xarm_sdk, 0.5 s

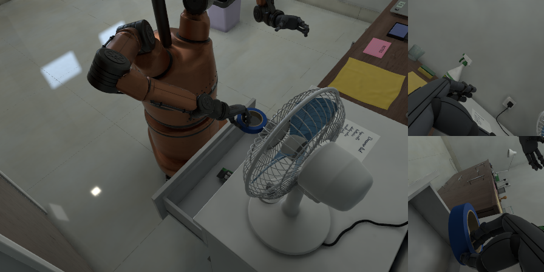R 468 -106 257, 37 15 -92, 20 95 23, 13, tips 12 25 104, 19 49 106, 4 51 106, -10 43 101. L 458 184 493, 48 -87 13, -87 -49 -7, 81, tips 13 10 103, 18 -89 104, 3 -89 105, -11 -90 102. Camera 867 -706 1094, -44 44 -78, 76 65 -7
right.set_servo_cartesian([467.5, -105.6, 257.2, 165.9, 18.7, 163.6])
right.set_gripper_position(134)
right.move_thumb(11.6, 24.7, 104.5)
right.move_index(19.3, 49.0, 105.7)
right.move_middle(4.3, 51.0, 105.6)
right.move_ring(-10.0, 42.9, 100.6)
left.set_servo_cartesian([458.4, 184.5, 493.4, -28.7, -81.4, 147.9])
left.set_gripper_position(850)
left.move_thumb(12.6, 10.3, 103.3)
left.move_index(17.8, -89.0, 104.3)
left.move_middle(3.3, -89.5, 105.3)
left.move_ring(-10.6, -90.1, 102.1)

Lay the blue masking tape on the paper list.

right.set_servo_cartesian([474.9, -86.1, 380.5, 165.2, 18.7, 157.0])
right.set_gripper_position(0)
right.move_thumb(17.6, 46.7, 96.5)
right.move_index(17.1, 34.8, 99.7)
right.move_middle(4.1, 43.8, 102.3)
right.move_ring(-10.1, 42.9, 100.5)
left.set_servo_cartesian([458.4, 184.6, 493.4, -28.6, -81.5, 147.8])
